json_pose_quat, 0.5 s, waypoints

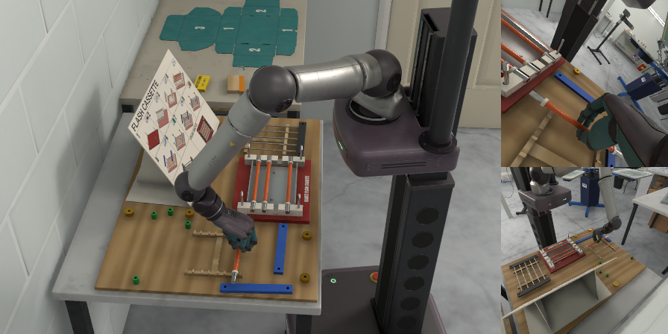R 418 154 52, 0 0 -100, -98 18 0, 7, tips 15 35 124, 23 57 125, 6 57 125, -10 40 59, -21 40 54. Base. Camera 482 1424 1345, -6 -77 -63, -100 9 -1
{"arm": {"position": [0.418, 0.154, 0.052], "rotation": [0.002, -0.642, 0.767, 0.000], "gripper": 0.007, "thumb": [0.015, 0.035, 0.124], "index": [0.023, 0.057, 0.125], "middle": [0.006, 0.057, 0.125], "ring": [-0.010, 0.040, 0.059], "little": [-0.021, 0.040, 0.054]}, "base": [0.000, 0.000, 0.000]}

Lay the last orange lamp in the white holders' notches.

{"arm": {"position": [0.371, 0.062, 0.083], "rotation": [0.001, -0.642, 0.767, 0.000], "gripper": 0.000, "thumb": [0.016, 0.047, 0.120], "index": [0.023, 0.053, 0.123], "middle": [0.006, 0.051, 0.122], "ring": [-0.010, 0.042, 0.056], "little": [-0.022, 0.041, 0.052]}}
